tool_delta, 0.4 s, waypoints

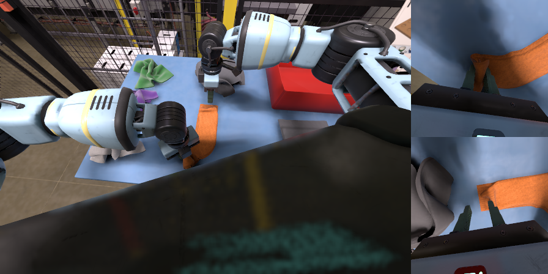R 20 425 407, -1 100 -1, -3 -1 -100, 38. L -76 470 171, 1 100 0, 85 -1 52, 19. Base. Head -17 63. Camera 489, 0 89 45, 100 0 0

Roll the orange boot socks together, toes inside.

R500500500500500500500 L500497501500500500498 B500500500
